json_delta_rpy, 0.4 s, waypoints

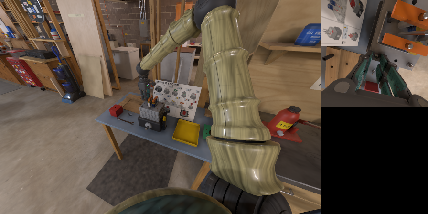R 796 -327 215, 0 0 -100, -59 81 0, 21. Base. Head -32 38. Camera 123 -45 683, 67 -42 -62, -53 -85 0

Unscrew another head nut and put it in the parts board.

{"arm": {"position": {"x": 2.5, "y": -14.3, "z": -1.3}, "rotation": {"roll": -0.1, "pitch": -0.1, "yaw": -50.8}}, "head": {"pan": 0.1, "tilt": -0.1}}
